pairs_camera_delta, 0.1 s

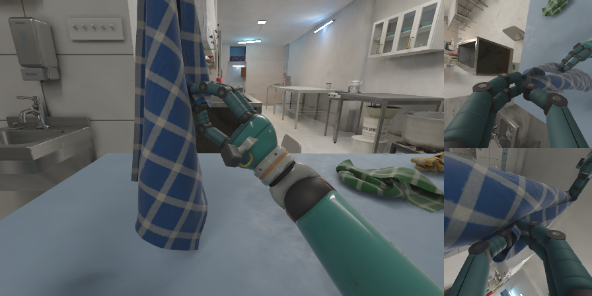R -35 -86 358, -69 -69 20, 52 -67 -52, 0, tips 0 -7 146, 12 6 147, -12 7 147. L -84 -337 267, 27 42 87, 10 88 -46, 0, tips 0 5 144, 12 -2 146, -12 1 145. Base. Head 0 17. Camera 1089, 0 -95 -30

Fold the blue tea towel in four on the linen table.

R: position x=+0 y=+0 z=+0 thumb thumb_x=+0 thumb_y=+6 thumb_z=-1 index index_x=+0 index_y=-6 index_z=-1 middle middle_x=+0 middle_y=-6 middle_z=-1 | L: position x=+0 y=+0 z=+0 rotation rx=+0.0 ry=+0.0 rz=-0.1 thumb thumb_x=+0 thumb_y=-22 thumb_z=-14 index index_x=+0 index_y=+19 index_z=-10 middle middle_x=+0 middle_y=+16 middle_z=-9 | base forward=+0 left=+0 turn_left=+0.0
